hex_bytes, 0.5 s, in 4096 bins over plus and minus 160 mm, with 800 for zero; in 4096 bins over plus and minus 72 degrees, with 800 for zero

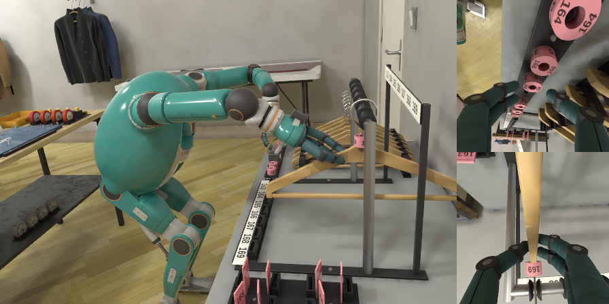R 203 321 811, 82 54 -15, 19 -1 98, 6, tips 0 -12 144, 12 11 145, -12 11 146. L 144 532 1541, 2 84 -54, 100 1 5, 42, tips 0 30 146, 12 -29 147, -12 -29 147. Base. Camera 547, -3 33 94, 99 10 0

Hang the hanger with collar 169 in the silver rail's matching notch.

9147FE925800800800FFF80080080080080080080080080087480C897800800800AB4800800800800800800800800800800800800
